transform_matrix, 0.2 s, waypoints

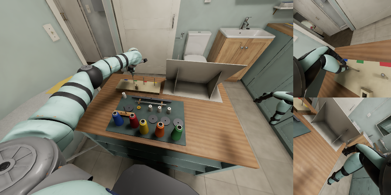R 488 -292 233, 0 0 -100, 99 15 0, 81, tips 13 -10 103, 18 89 104, 3 90 105. L 694 384 124, 0 0 -100, -53 -85 0, 0, tips 13 -31 105, 14 -47 105, 6 -37 60. Base. Camera 142 30 559, 61 27 -74, 36 -93 -5
right matrix: -0.154 0.988 0.003 0.488 0.988 0.154 0.000 -0.292 0.000 0.003 -1.000 0.233; gripper: 0.081; thumb: 0.013 -0.010 0.103; index: 0.018 0.089 0.104; middle: 0.003 0.090 0.105
left matrix: 0.845 -0.535 -0.003 0.694 -0.535 -0.845 -0.001 0.384 -0.002 0.002 -1.000 0.124; gripper: 0.000; thumb: 0.013 -0.031 0.105; index: 0.014 -0.047 0.105; middle: 0.006 -0.037 0.060
base: 0.000 0.000 0.000

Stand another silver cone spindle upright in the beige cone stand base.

right matrix: -0.154 0.988 0.003 0.488 0.988 0.154 0.000 -0.292 -0.001 0.003 -1.000 0.233
left matrix: 0.845 -0.534 -0.003 0.695 -0.534 -0.845 0.000 0.386 -0.003 0.002 -1.000 0.121; thumb: 0.013 -0.033 0.104; index: 0.014 -0.045 0.105
